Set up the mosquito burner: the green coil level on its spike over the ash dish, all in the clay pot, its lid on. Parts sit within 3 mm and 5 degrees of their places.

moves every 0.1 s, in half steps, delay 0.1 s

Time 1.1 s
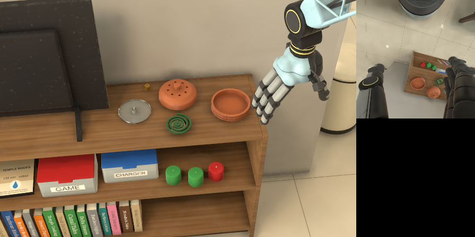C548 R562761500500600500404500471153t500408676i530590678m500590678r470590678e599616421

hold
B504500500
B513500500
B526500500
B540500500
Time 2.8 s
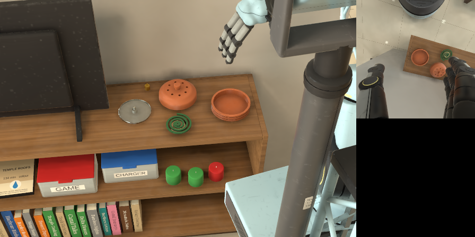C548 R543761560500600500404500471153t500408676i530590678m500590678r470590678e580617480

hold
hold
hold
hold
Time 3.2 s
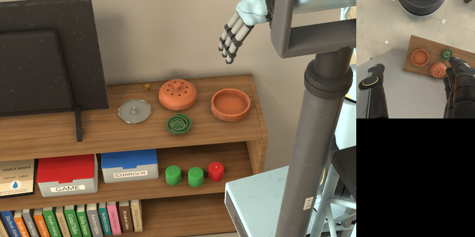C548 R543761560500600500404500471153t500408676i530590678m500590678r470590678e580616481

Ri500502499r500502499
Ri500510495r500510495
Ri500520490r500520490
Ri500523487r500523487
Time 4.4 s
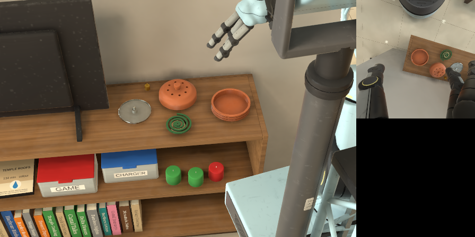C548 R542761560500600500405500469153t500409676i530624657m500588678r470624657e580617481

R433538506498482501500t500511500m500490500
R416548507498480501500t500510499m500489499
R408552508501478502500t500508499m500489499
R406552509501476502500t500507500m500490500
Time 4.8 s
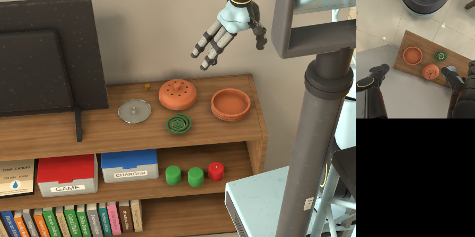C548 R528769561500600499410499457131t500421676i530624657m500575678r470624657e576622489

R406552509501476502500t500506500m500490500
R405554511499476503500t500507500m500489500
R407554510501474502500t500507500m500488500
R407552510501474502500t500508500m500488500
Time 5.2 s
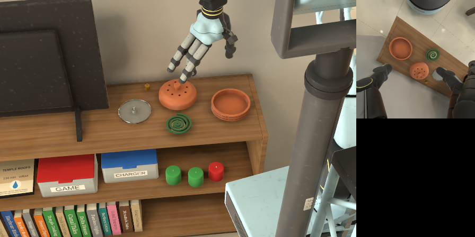C548 R509780563499600498419498442111t500429676i530624657m500563678r470624657e567631501

R406552509501474502500t500508500m500488500
R406554509501474502500t500509500m500488500
R406554509501474502500t500509500m500488500
R406552509501474502500t500509499m500488500
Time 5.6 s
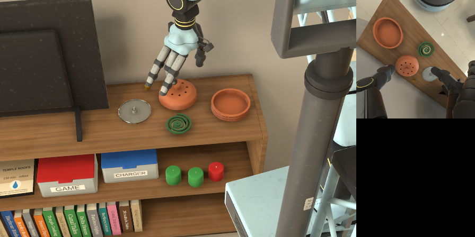C548 R490791565499600497431497428088t500437676i530624657m500549678r470624657e556643511

R406552509499474503500t500509500m500488500
R407554510499476504500t500509500m500488500
R407554510501476504500t500509500m500488500
R407556510501476502500t500511500m500488500
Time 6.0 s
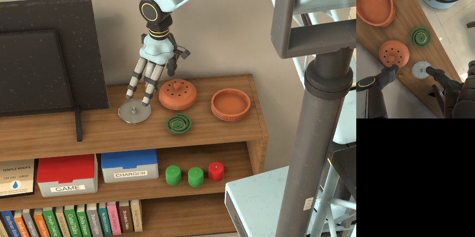C548 R470802568499600495445495417065t500447676i530624657m500535678r470624657e545657519

R408558508501478502500t500512500m500488500
R418564507501480502500t500512500m500494500
R435572506503480501500t500512500m500495500
R458570505503482501500t500512500m500496500
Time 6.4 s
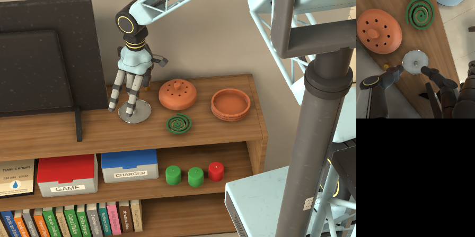C548 R453815569499600495459495409041t500459676i530624657m500523678r470624657e532674524

R480558502501488502500t500512500
R494534502501494504500t500513500
R500518500t500502499m500496499
R502508499t500508497i500496504m500486495r500496504
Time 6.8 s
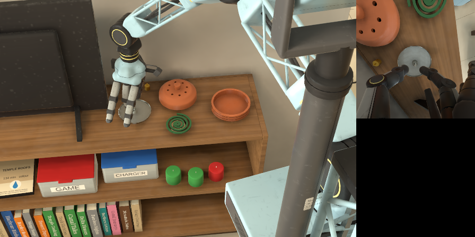C548 R448825570498600495466494406024t500472676i530624657m500520678r470624657e527685526

Rt500502500i500501500m500501500r500501500
Rt500504500m500503501
Rt500502501i500501499
Rt500501500m500498500r500500499
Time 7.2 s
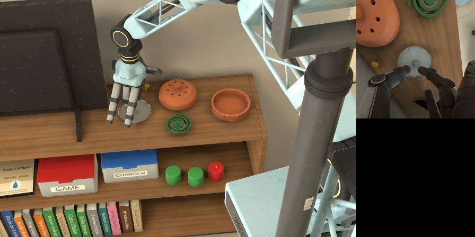C548 R449826570498600495466495406019t500476675i530624658m500517677r470624658e527685526

Rt500509497i500498502m500485494r500498502
Rt500502500i500502498m500501500r500501499
Rt500501501r500505496
Rr500504496
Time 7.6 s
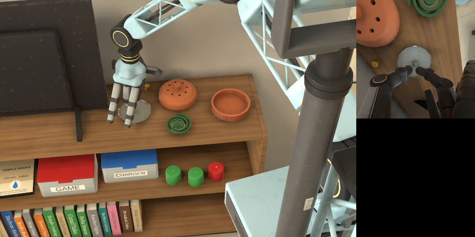C548 R449826570498600495466495406009t500480674i530622659m500512675r470621660e527685526

R500506500i500503497
R499518498m500502501
R499530498
R499532496
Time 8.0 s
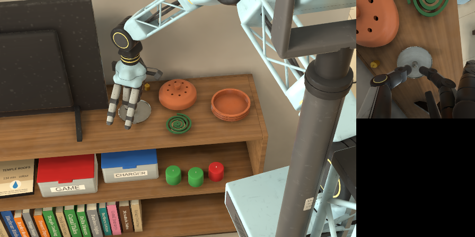C548 R449828570498600495466495406018t500478676i530622659m500519678r470625657e527686526

R499526498i500504496
hold
hold
Rt500502500i500503498m500498500
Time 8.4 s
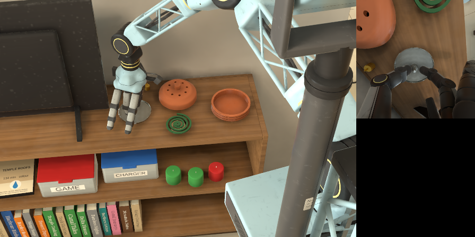C548 R448832569498600495466495406018t500478676i530622659m500519678r470625657e525690527

Rt500505500m500495500
Rt500505500m500495500
Rt500505500m500495500
Rt500505500m500494500
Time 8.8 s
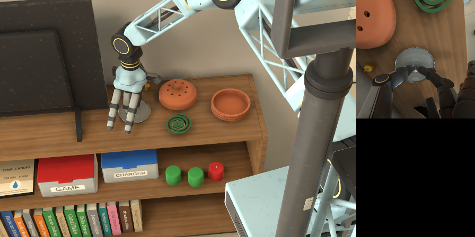C548 R448832569498600495466495406010t500482676i530624657m500515678r470625656e525690527

Rt500505500m500494500
Rt500503499m500496498r500499501
Rt500505498i500496504m500492496r500496504
Rt500507497i500494505m500490495r500494505
Ri500493506m500490497r500493506
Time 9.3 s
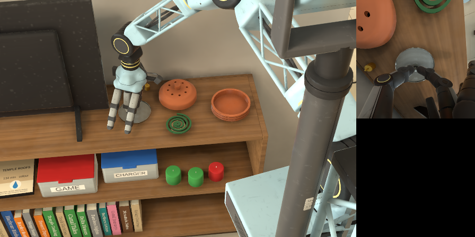C548 R448832569498600495466495406005t500485676i530624658m500513678r470624658e525690527

Ri500496503m500491497r500496503
Ri500495503r500495504
hold
Ri500496503m500490496r500496503
R500494500
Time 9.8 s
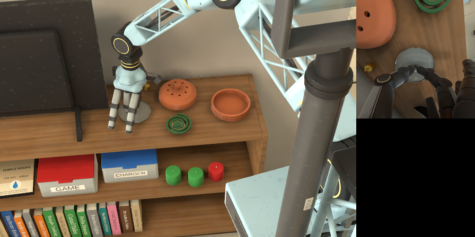C548 R448832569498600495466495406004t500485676i530615664m500512678r470616664e525690527

R500484500t500508497i500497502m500489496r500497502
R502462499i500496503m500488495r500496502
R506440500t500509497i500495503m500487495r500496503
R526422502t500510496i500496503m500486494r500495503
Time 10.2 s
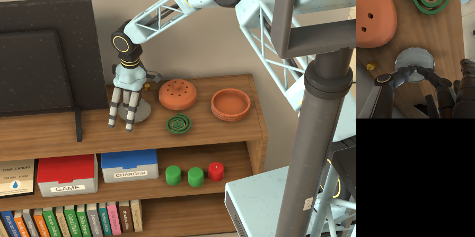C548 R448829569498600495466495406004t500485676i530612667m500512678r470612667e526687527

R549422501i500496503m500485494r500495503
R576442503t500511496i500496503m500483493
R595468504t500512495i500495503m500482492r500496503
R606490504m500481492r500496503
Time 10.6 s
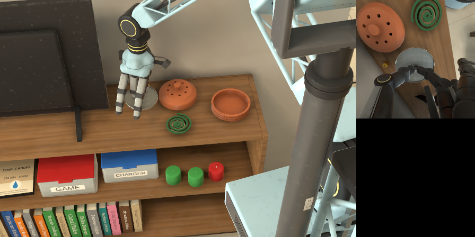C548 R457815570498600496466495406003t500486676i530607670m500512678r470607670e535674525

R608496504t500513495i500497502m500480491r500495503
R608498504t500514494i500496502m500479490r500497502
R608500504
R608498504t500515493i500496502m500477489r500497501
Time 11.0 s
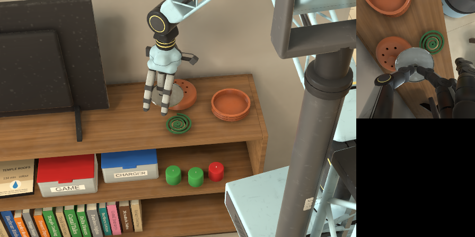C548 R479813570498600496466495406002t500486676i530603673m500512678r470602673e549665525

R608500502i500496502r500498501
R606498504i500495502r500498501
R608500504r500496502
R608500504t500514494i500497501r500497501
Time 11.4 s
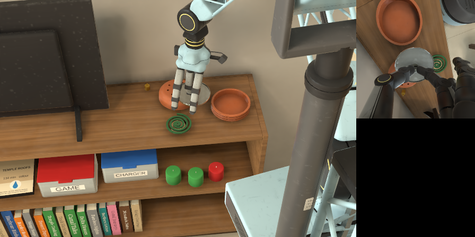C548 R501813571498600495466495406002t500486676i530598675m500512678r470600674e563660525

R606502502
R597516501r500498501
R585530503499498498500
R555538502
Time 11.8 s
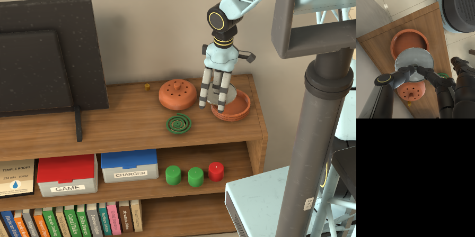C548 R523814572498600496466495406002t500486676i530595676m500512678r470597675e577657524

R523534501
R502524499
R500512500
R500504500
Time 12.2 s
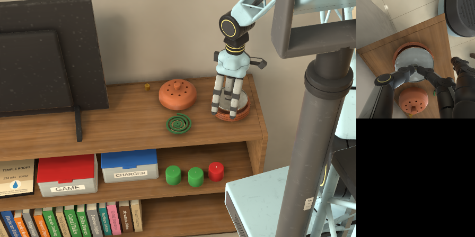C548 R530821572499600495467495406002t500486676i530595676m500512678r470596676e580661526

hold
hold
hold
hold
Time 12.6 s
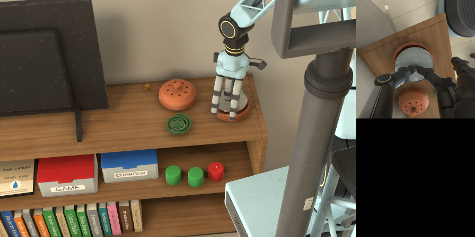C548 R530822572499600495467495406002t500486676i530595676m500512678r470596676e579661526

R503512503498500501500
R504522505496500501500
R504528505
R501526502
R497526499
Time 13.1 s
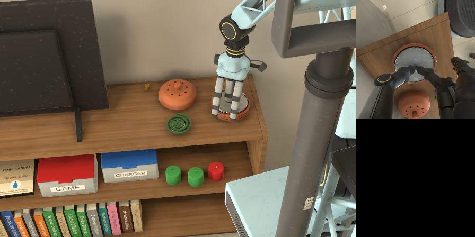C548 R531826573498600493467493406002t500486676i530595676m500512678r470596676e580665528

R500524500
R500514500
hold
hold
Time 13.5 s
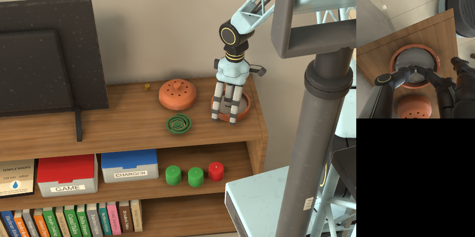C548 R530830573498600493467493406002t500486676i530595676m500512678r470595676e579668530

hold
R500500500t500507497m500488495
R500502500t500499500m500499500
Rm500501500
hold
Rt500499500m500501500
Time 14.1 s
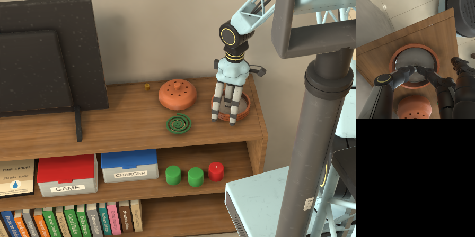C548 R530830573498600494467493406006t500485676i530595676m500513679r470595676e579668530

hold
Rt500495500i500502499m500505500r500502499
R500498500t500498500i500510495m500502500r500510495
R500478500t500494499i500512494m500505499r500512494
R496454501t500493500i500518489m500506500r500516490
R478432509501506502500t500491500i500517488m500509500r500514490
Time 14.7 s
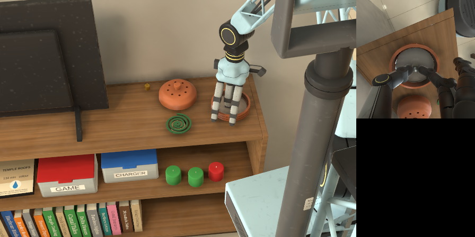C548 R530829573498600493467493406012t500481676i530602672m500517678r470603673e579667530

R453428517503514501500i500514490m500507500r500513491
R422446527505522503500t500496500i500510493r500512491
R403472533506528505500i500506496r500508493
R394492536506532506500i500504497r500504496
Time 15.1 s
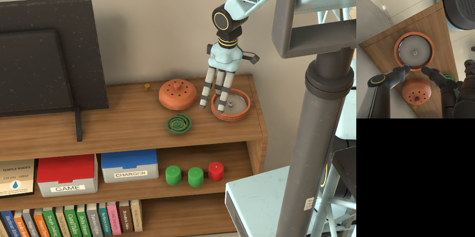C548 R521816576496600496459495409028t500473676i530620660m500525678r470620661e576660525

R392498538508534506500i500502498r500504497
R389500535510536505500r500503497
R390502537510536505500r500505496
R390500537511536507500i500503497r500502498
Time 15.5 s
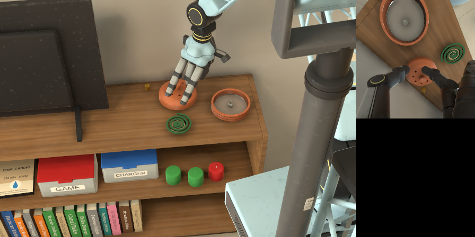C548 R499815583493600502438497421029t500473676i530623659m500525678r470623659e560663526

R390500537511536507500
R390502537511536507500
R392506536510536505500
R399518534510534505500
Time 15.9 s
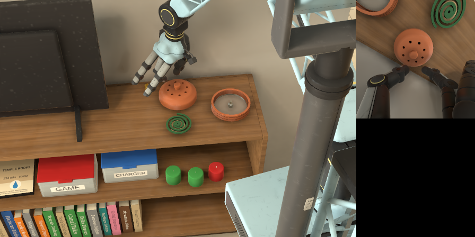C548 R476815591490599510420498440029t500473676i530622660m500525678r470624657e542668524

R413534530510530505500
R445544519509522503500
R479540507507516502500
R498526501505508503500
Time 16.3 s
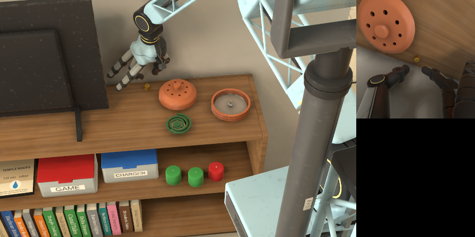C548 R459821597490598518409498458029t500473676i530622659m500525678r470624657e525677522

R501514502
hold
R502502499
hold
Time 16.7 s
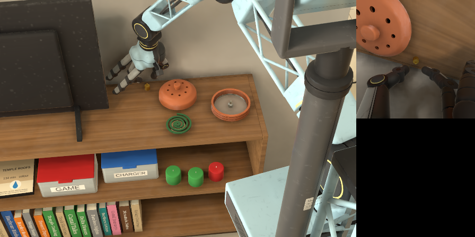C548 R458825597490597520408498461029t500473676i530622659m500525678r470624657e523679522

hold
hold
R499518498
R499536498500502500500t500502500i500503497m500498500
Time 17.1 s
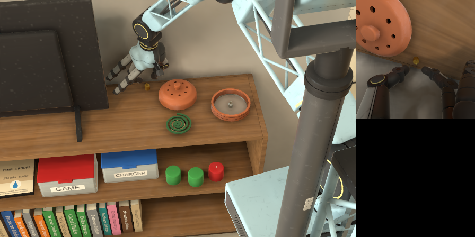C548 R458825597489597520408498461029t500473676i530622659m500525678r470624657e523679522

R499546498t500505500m500495500
R500540500
R499524498t500505500i500503497m500495500
R499514498t500505500m500495500
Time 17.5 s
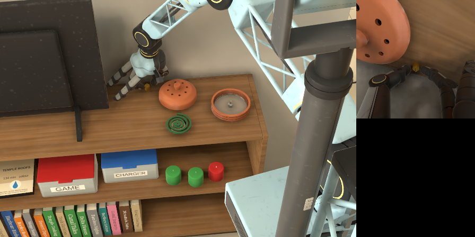C548 R458833597490597520407498462022t500477676i530621660m500521678r470624657e521684523

Rt500505500m500495500
Rt500505500m500495500
Rt500501500m500497499
Rt500504498i500502498m500492497r500497503
Rt500508496i500498502m500487494r500493506
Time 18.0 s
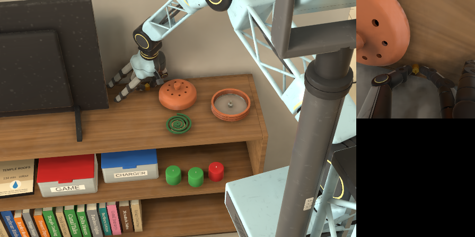C548 R458834597490597520407498462015t500480676i530621661m500518679r470624657e521685523

Rt500509496i500494505m500485494
R500498500t500510496i500492506r500492506
R500478500t500509497i500492506r500492506
R502456499i500494505r500492506
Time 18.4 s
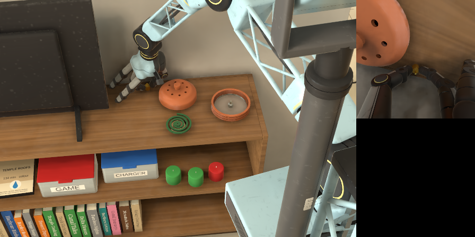C548 R458834597490597520408498462013t500481675i530616665m500517678r470618663e520685523

R513426496i500494504r500492505
R532414490i500496502r500492505
R563424480i500498501r500492505
R589452470r500492505
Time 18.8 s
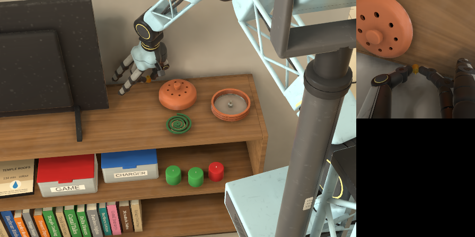C548 R461821596490597521408498462013t500481675i530606672m500517678r470608670e525674520

R604480465r500492504
R609492461
R611498461
R611500461r500496501
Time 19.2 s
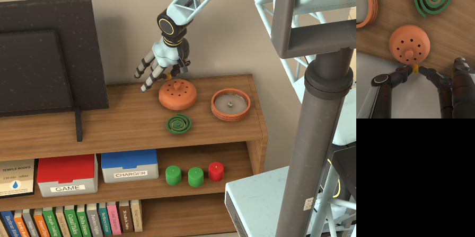C548 R481815589489597521408498462013t500481675i530603673m500517678r470598675e536660517

R609500461
R609500461
R609498461
R609500461
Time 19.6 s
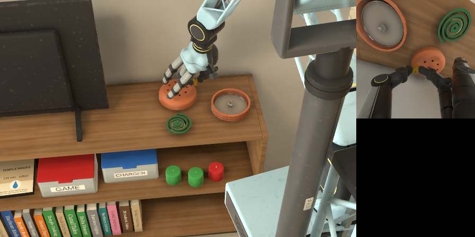C548 R503815581490597521408498462013t500481675i530603673m500517678r470595676e547652515

R606504463
R598510465
R570518476497498499500
R538524486
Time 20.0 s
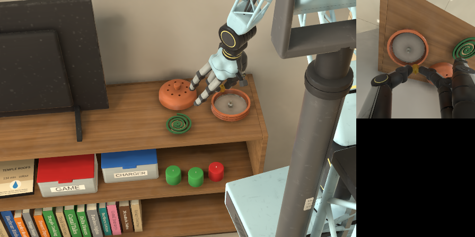C548 R525816574490597521408498462013t500481675i530603673m500517678r470594676e558646514

R513520494
R505510496
R504502499
hold
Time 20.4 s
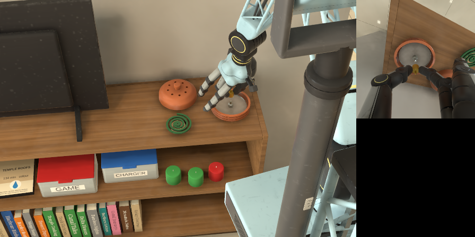C548 R530820572490597520408498461013t500481675i530603673m500517678r470594676e561648516

hold
hold
hold
R500512500503500501500
R500522500503500503500
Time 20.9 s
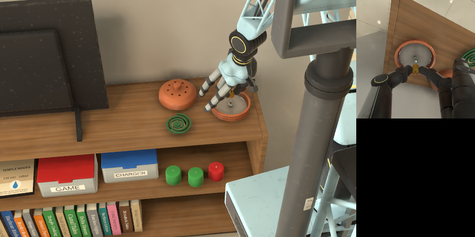C548 R530820572490598520408498461013t500481675i530603673m500517678r470594676e561648516

R500530500503500503500
R502526499
R499522498
R500518500
